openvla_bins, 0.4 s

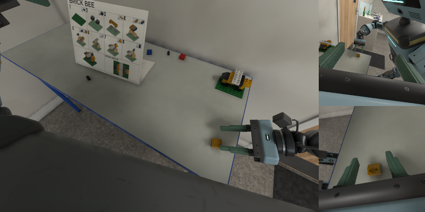R 215 106 392, -80 8 60, 30 -80 51, 58. L -251 -160 197, 92 36 -15, -39 78 -49, 110. Base. Camera 451, 0 -54 -84

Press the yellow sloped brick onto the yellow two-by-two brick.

127 143 145 128 129 129 133 128 128 128 128 128 128 255 128 128 128
